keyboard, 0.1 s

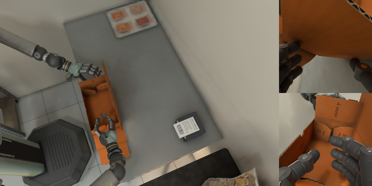R -196 1078 291, -40 13 91, 88 -23 42, 17, tips 0 -18 145, 23 16 146, 0 16 147, -23 16 147. L -246 1070 518, 90 31 -31, -39 89 -22, 78, tips 0 49 145, 23 -48 146, 0 -47 147, -23 -46 147. Base. Camera 1929, 0 93 37, 100 0 0

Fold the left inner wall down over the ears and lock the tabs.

R> z4 thumb 0 0 -1 ring 0 -1 -1 L> d1 f1 s1 e1
